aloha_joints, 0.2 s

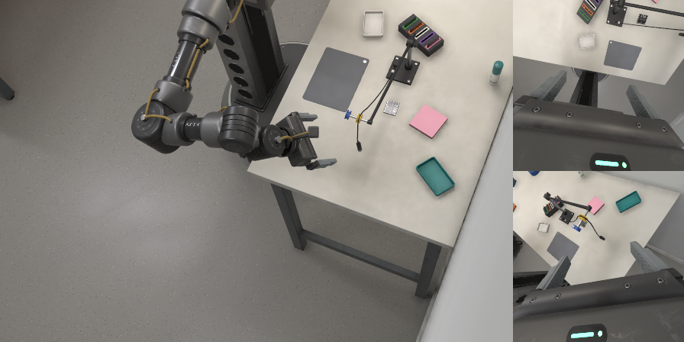R joints -7 80 29 110 -80 24 72, 419 -470 259, 35 57 -74, 71 -68 -18, 110. L joints 143 0 -97 117 -54 43 -142, 317 -22 397, 0 0 -100, 0 -100 0, 110. Torso joints 756. Camera 804 -1071 1712, -31 29 -91, 88 44 -16
[2.501, -0.001, -1.697, 2.044, -0.939, 0.746, -2.475, 1.00, -0.129, 1.396, 0.505, 1.925, -1.388, 0.420, 1.252, 1.00, 0.756]

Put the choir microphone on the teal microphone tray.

[2.500, -0.001, -1.700, 2.042, -0.940, 0.747, -2.479, 1.00, -0.264, 1.386, 0.395, 1.732, -1.187, 0.598, 0.848, 1.00, 0.755]
